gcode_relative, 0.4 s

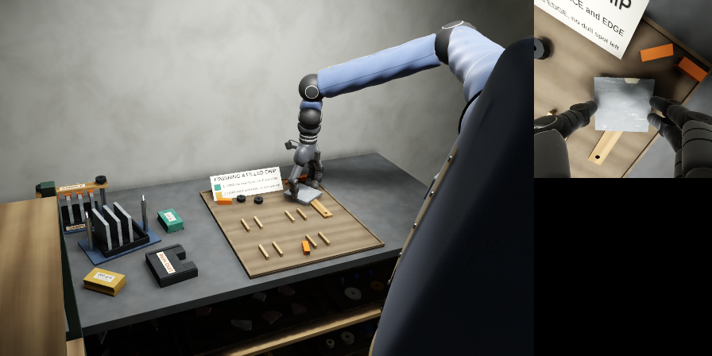R 633 -680 897, -1 -1 -100, -16 -99 1, 84, tips 0 -54 177, 15 53 178, -15 53 178. Camera 97 611 1654, 41 -78 -46, -87 -49 5

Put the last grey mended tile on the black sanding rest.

G91 G1 X0.7 Y-0.1 Z2.6 A0.0 B0.0 C0.0 S56.8
M100 (thumb) 0.0 11.9 0.1
M100 (index) 0.0 -12.1 -0.2
M100 (middle) 0.0 -12.1 -0.4
